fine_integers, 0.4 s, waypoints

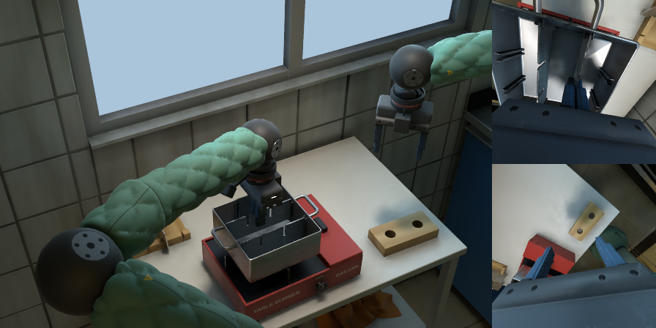R 705 -69 1063, 0 0 -100, -61 -79 0, 80. L 700 258 972, -1 0 -100, 99 14 -1, 2. Camera -254 630 1985, 72 -26 -64, -35 -94 -1
70465,-6859,106269,29756,-10066,-24,7961,70017,25830,97222,-20556,-23667,13,206

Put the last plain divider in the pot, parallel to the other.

70472,-6865,106254,29751,-10067,-24,7961,70037,25833,96336,-20621,-23742,-65,1806
